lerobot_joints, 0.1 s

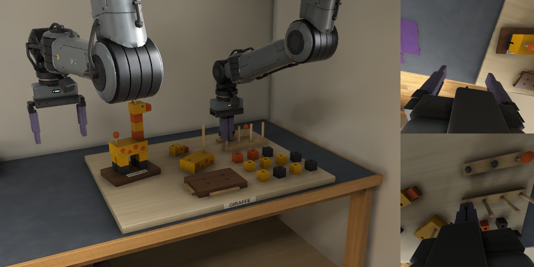R joints 5 0 -4 71 -3 -75 10, 438 -215 68, 0 0 -100, -4 -100 0, 7. L joints -18 -3 10 114 1 -96 -12, 320 300 200, 0 0 -100, 0 -100 0, 94. Torso joints 771. Base. Camera -684 421 522, 85 -41 -33, -44 -90 -2
{"right_j1.pos": 4.7, "right_j2.pos": 0.1, "right_j3.pos": -4.5, "right_j4.pos": 70.6, "right_j5.pos": -2.7, "right_j6.pos": -75.4, "right_j7.pos": 9.5, "right_grip.pos": 7, "left_j1.pos": -18.1, "left_j2.pos": -3.1, "left_j3.pos": 9.9, "left_j4.pos": 114.3, "left_j5.pos": 1.4, "left_j6.pos": -96.0, "left_j7.pos": -11.8, "left_grip.pos": 100, "t1.pos": 771.2, "forward.pos": 0.0, "left.pos": 0.0, "turn_left.pos": 0.0}

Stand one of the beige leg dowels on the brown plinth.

{"right_j1.pos": 1.9, "right_j2.pos": 0.1, "right_j3.pos": -5.3, "right_j4.pos": 77.0, "right_j5.pos": -2.3, "right_j6.pos": -79.0, "right_j7.pos": 10.0, "right_grip.pos": 0, "left_j1.pos": -18.2, "left_j2.pos": -3.1, "left_j3.pos": 9.9, "left_j4.pos": 114.4, "left_j5.pos": 1.4, "left_j6.pos": -96.0, "left_j7.pos": -11.8, "left_grip.pos": 100, "t1.pos": 771.2, "forward.pos": 0.0, "left.pos": 0.1, "turn_left.pos": 0.0}
